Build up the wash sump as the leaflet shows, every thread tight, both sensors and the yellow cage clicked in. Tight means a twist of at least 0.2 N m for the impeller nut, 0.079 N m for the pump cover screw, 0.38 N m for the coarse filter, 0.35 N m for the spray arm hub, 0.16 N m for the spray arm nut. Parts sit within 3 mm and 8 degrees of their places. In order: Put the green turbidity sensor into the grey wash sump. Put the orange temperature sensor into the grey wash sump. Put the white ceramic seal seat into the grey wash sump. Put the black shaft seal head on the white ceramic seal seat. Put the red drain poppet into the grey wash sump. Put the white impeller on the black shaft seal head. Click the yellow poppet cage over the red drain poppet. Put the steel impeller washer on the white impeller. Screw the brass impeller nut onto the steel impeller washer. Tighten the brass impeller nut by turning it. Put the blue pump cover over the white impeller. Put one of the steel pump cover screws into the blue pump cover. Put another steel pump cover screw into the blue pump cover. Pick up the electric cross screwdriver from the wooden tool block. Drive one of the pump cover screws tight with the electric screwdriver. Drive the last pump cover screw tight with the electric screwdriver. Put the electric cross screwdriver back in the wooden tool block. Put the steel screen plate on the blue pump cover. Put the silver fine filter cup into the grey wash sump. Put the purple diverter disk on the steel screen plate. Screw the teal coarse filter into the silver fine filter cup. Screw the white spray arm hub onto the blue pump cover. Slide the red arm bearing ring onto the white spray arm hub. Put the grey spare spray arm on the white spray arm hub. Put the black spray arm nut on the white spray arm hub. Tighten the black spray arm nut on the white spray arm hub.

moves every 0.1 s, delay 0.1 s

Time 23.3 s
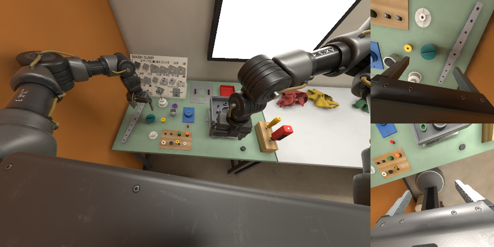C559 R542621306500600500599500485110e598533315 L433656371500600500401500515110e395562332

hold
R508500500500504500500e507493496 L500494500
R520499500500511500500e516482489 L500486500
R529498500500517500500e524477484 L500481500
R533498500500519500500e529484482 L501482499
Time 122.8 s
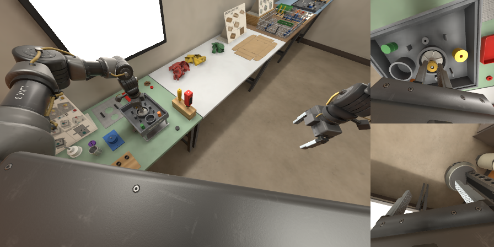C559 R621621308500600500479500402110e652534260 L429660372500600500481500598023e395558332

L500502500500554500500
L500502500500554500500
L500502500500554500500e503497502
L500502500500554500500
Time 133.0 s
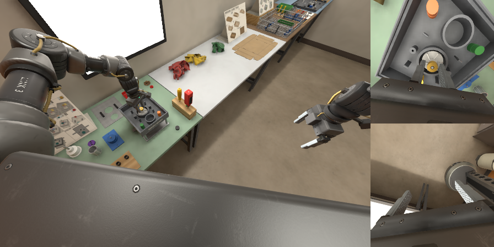C559 R622620308500600500479500402110e652533259 L429659372500600500470500405034e399550334

L499501499500445500500
L499500500500445500500
L500500500500444500500
L500500500500444500500
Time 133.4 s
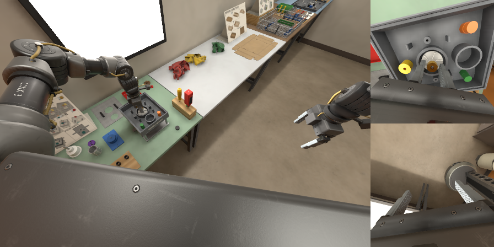C559 R622620308500600500479500402110e652533259 L429659372500600500545500411034e396555333

L500500499500445500500
L500500500500445500500
L500500500500444500500
L500500500500444501500
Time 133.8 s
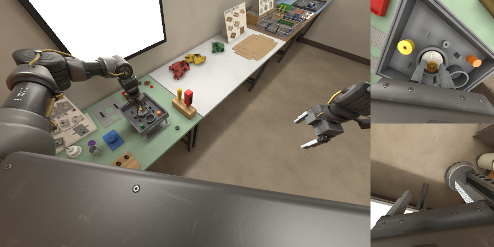C559 R622620308500600500479500402110e652533259 L429659371500600500592499460034e394560332

L500500500500444501500
L500500500500444500500
L500500499500444500500e498507497
L500500500500445500500
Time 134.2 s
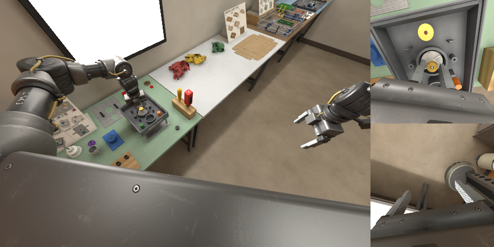C559 R622620308500600500479500402110e652533259 L429659371500600500589500546034e393565330

L500500500500445500500
L500501500500445500500e499506498
L500500500500444500500e500501500
L500499500500444500500
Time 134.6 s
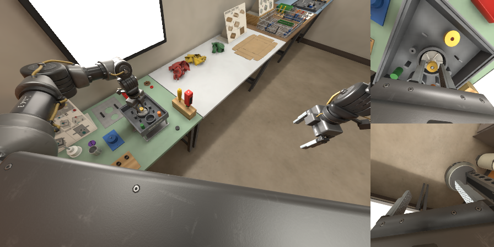C559 R622620308500600500479500402110e652533259 L429660371500600500530500595034e393568329

L500499500500444500500e501499501
L500500499500444500500
L501500500500445500500e501498501
L500501499499444500500
